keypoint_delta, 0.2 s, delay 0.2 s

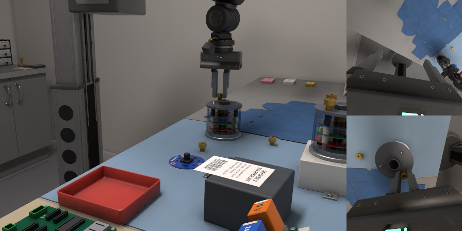R 136 193 969, 0 100 0, -94 0 33, 18. L 355 -119 1329, 0 100 0, -18 0 -98, 110. Base. Camera 1130, 0 26 97, 100 -1 0

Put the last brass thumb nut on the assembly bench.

R499499501492500530508500469 L500501500 B500500500
